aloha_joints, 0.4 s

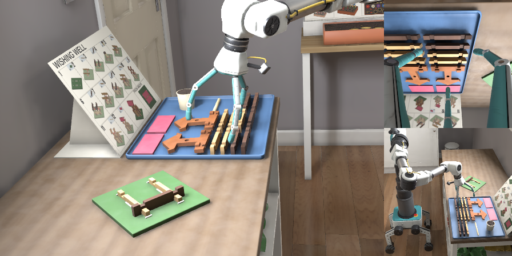R joints 60 79 -68 126 67 -76 -10, 520 -394 867, 26 -1 -97, 50 85 13, 148, tips 0 -80 199, 69 40 200, -70 40 200. Torso joints 331. Base. Camera 310 850 1383, 21 -90 -38, -98 -18 -10
[1.053, 1.380, -1.192, 2.199, 1.171, -1.318, -0.180, 0.84, 0.000, -0.080, 0.199, 0.069, 0.040, 0.200, -0.070, 0.040, 0.200, 0.331, 0.000, 0.000, 0.000]

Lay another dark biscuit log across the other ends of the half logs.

[1.042, 1.383, -1.199, 2.194, 1.164, -1.299, -0.193, 0.85, 0.000, -0.081, 0.199, 0.070, 0.040, 0.200, -0.070, 0.041, 0.200, 0.331, 0.000, 0.000, 0.000]
